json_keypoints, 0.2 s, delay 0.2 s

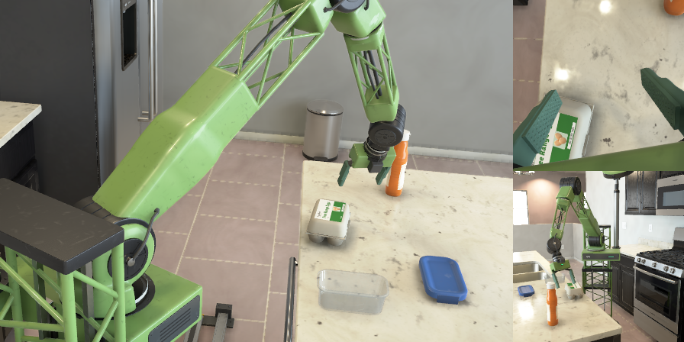R 927 -122 123, 33 34 -88, 72 -70 0, 104. Base. Camera -677 -746 911, 78 47 -42, 54 -84 6
{"arm": {"points": [887.6, -163.3, 228.1, 883.2, -79.2, 122.6, 971.6, -165.6, 122.5]}, "base": [0.0, 0.0, 0.000]}

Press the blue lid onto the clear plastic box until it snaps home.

{"arm": {"points": [886.7, -164.4, 229.0, 882.5, -80.0, 123.7, 970.9, -166.5, 123.5]}, "base": [-69.9, -37.2, -0.191]}
